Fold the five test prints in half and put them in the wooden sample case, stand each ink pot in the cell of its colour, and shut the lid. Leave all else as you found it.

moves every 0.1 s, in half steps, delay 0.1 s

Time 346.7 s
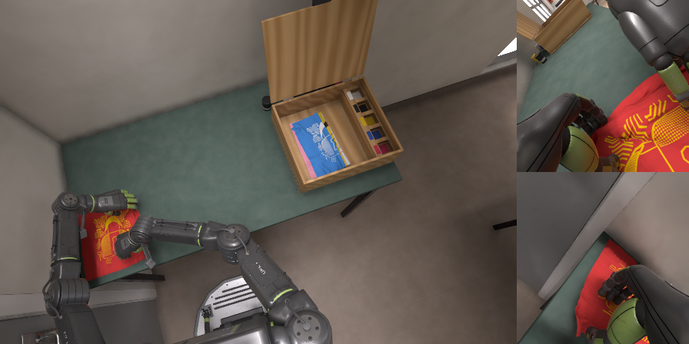C571 R390798280500600501406500467048t515515624i521578626m504579625r488579622l473581609e484733277 L374796315502600501406502467048t515484624i521422625m504422625r488421622l473419610e373731242

R502500499 L502500499
R502504499 L502504499
R502504499 L505506497
R502504499 L503506497
R502506499 Lt499500501
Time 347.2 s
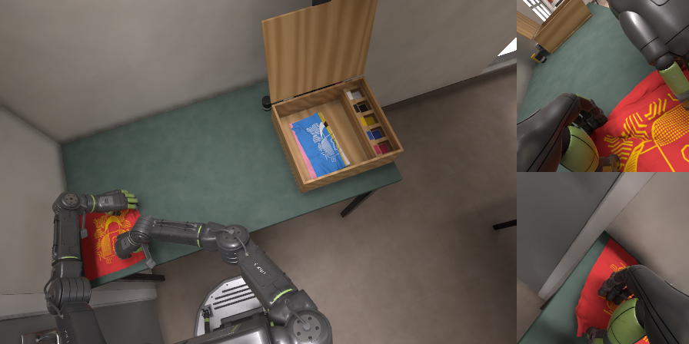C571 R390799280500600500406500467048t515515624i521578626m504579625r488579622l473581609e484733276 L374797316501600501406502467049t515485624i521422625m504422625r488421622l473419610e374731243

R504508499 L503506497
Ri500501500
Rt500501501 L503508497
hold
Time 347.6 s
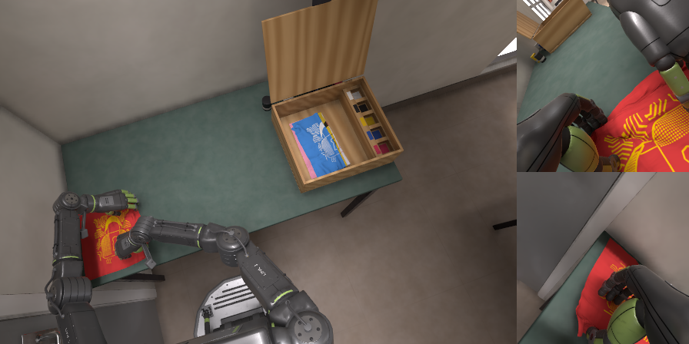C571 R390799280500600501406500467049t515515624i521578625m504579625r488579622l473581609e483733276 L374796316501600501406501467048t515485625i521422625m504422625r488421622l473419610e375731244

hold
R504508501
hold
hold
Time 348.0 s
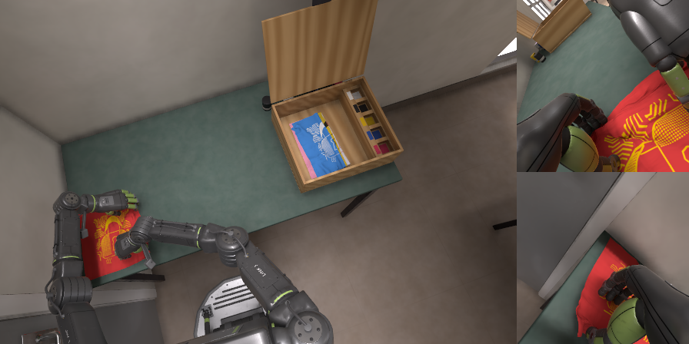C571 R390799280500600501406501467048t515515625i521578625m504579625r488579622l473581609e483733276 L374796316501600501406501467049t515485625i521422625m504422625r488421622l473419610e375731244

hold
R504508501500500500500t500501500 L501506496500500500500
hold
R504506499500500500500 Lt498500500
Ri499501500 L504506495
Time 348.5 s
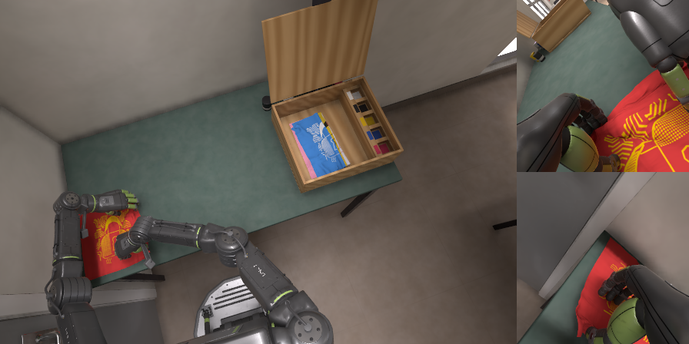C571 R390799280501600501406501467048t515515625i521578625m504578625r488579622l473581609e483733276 L374797316500600501406500467048t516484625i521422625m504422625r488421622l473419610e374731243

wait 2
R504506501
Ri500501500
Rt500501499
Lt499500499
hold
R504506501501500498500t500502500 L503506497499500502500
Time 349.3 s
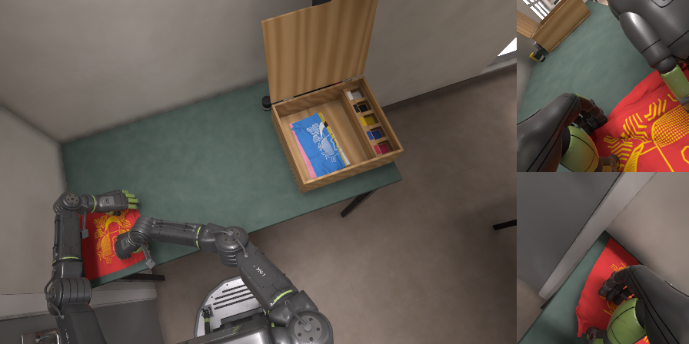C571 R390799280500600500406501466049t515515624i521578625m504578625r488579622l473581609e483733276 L374797315500600501406500467049t515485624i521422625m504421625r488421622l473419610e374731243

L503506497t499500500
Rm500500501 Li500499501m500500501
Ri500501501 Lt500500501
L501508496
hold
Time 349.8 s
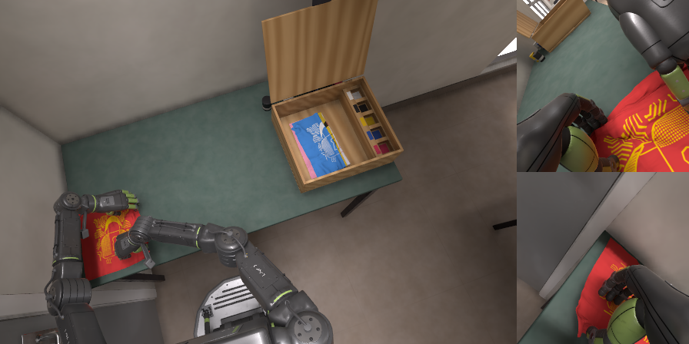C571 R390799280501600500406501466047t515516624i521578625m504578625r488579622l473581609e482733276 L374797315500600501406500467048t514485624i521423625m504422625r488421622l473419610e374731243

Rt500500501i500502500
R504508501t500499500 Li500498500
Rt500499500 Lt501500500
Lm499499500
Rt500505500i500496500m500495500r500495500l500495500 Lt500495500i500505500m500505500r500505500l500503500
Ri500495500
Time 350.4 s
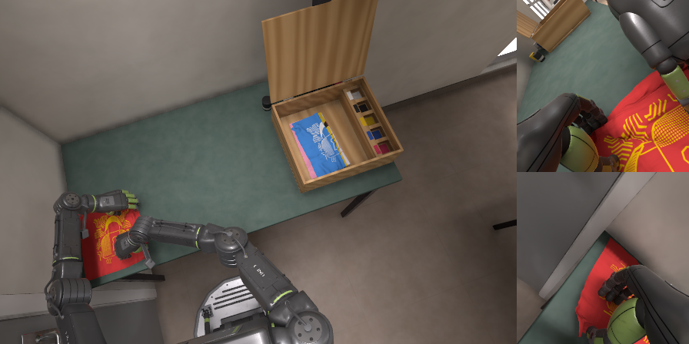C571 R390799280501600500406501466047t515516624i521577625m504577625r488579622l473581609e482733275 L374797315500600501406500467048t515485624i521422625m504422625r488421622l473419610e374731243

Rr500495500l500495500 Lr500505500l500503500
Rt500505500i500495500m500495500r500495500l500495500 L501508496t500494500i500505500m500505500r500505500l500503500
Ri500495500m500495500r500495500l500495500 Lt500499500i500506500m500505500r500505500l500503500
Rt500505500i500494500m500495500r500495500l500495500 Lm500505500r500505500l500503500
